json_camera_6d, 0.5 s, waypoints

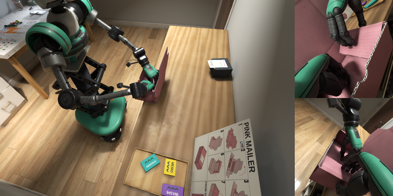R -13 -29 950, 10 50 86, 33 -83 45, 38, tips 16 24 123, 21 76 125, 4 78 124, -12 81 121, -28 82 109. L 30 -89 1053, 17 72 67, -58 -47 66, 0, tips 14 -44 121, 22 -52 126, 3 -48 124, -13 -51 122, -27 -53 109. Base. Camera 1591, -6 -61 -79
{"right": {"position": [-0.013, -0.029, 0.950], "rotation": [-0.939, -0.239, 0.248, 0.329, -0.832, 0.446], "gripper": 0.038, "thumb": [0.016, 0.024, 0.123], "index": [0.021, 0.076, 0.125], "middle": [0.004, 0.078, 0.124], "ring": [-0.012, 0.081, 0.121], "little": [-0.028, 0.082, 0.109]}, "left": {"position": [0.030, -0.089, 1.053], "rotation": [-0.794, 0.506, -0.337, -0.583, -0.474, 0.660], "gripper": 0.000, "thumb": [0.014, -0.044, 0.121], "index": [0.022, -0.052, 0.126], "middle": [0.003, -0.048, 0.124], "ring": [-0.013, -0.051, 0.122], "little": [-0.027, -0.053, 0.109]}, "base": [0.000, 0.000, 0.000]}

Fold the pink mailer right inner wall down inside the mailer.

{"right": {"position": [-0.010, -0.006, 0.969], "rotation": [-0.941, -0.240, 0.237, 0.329, -0.808, 0.489], "gripper": 0.035, "thumb": [0.015, 0.026, 0.123], "index": [0.021, 0.073, 0.125], "middle": [0.004, 0.078, 0.125], "ring": [-0.012, 0.074, 0.121], "little": [-0.028, 0.075, 0.109]}, "left": {"position": [0.032, -0.082, 1.067], "rotation": [-0.792, 0.509, -0.337, -0.589, -0.492, 0.642], "gripper": 0.000, "thumb": [0.013, -0.043, 0.121], "index": [0.021, -0.050, 0.125], "middle": [0.002, -0.051, 0.126], "ring": [-0.013, -0.051, 0.122], "little": [-0.027, -0.053, 0.109]}, "base": [0.000, 0.000, 0.000]}
